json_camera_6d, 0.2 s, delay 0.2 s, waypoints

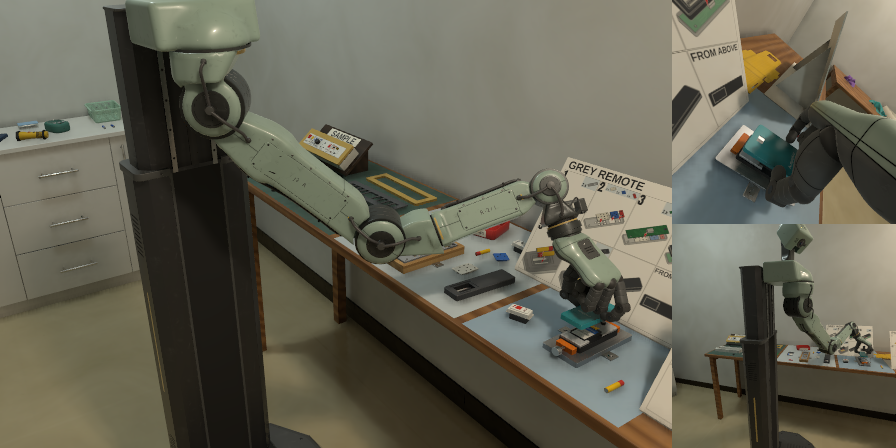R 500 177 1223, 2 91 41, 53 34 -78, 28, tips 23 23 130, 22 87 131, 8 54 76, -13 51 67. Base. Camera 737, -3 -92 -40
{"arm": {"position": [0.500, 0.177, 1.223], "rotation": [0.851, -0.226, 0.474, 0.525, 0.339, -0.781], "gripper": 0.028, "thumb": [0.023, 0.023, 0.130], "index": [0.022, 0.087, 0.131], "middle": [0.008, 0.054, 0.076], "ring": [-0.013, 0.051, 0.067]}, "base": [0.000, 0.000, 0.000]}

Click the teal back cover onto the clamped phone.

{"arm": {"position": [0.501, 0.192, 1.226], "rotation": [0.851, -0.231, 0.473, 0.525, 0.328, -0.785], "gripper": 0.013, "thumb": [0.023, 0.042, 0.124], "index": [0.025, 0.070, 0.124], "middle": [0.008, 0.054, 0.076], "ring": [-0.013, 0.051, 0.067]}, "base": [0.000, 0.000, 0.000]}
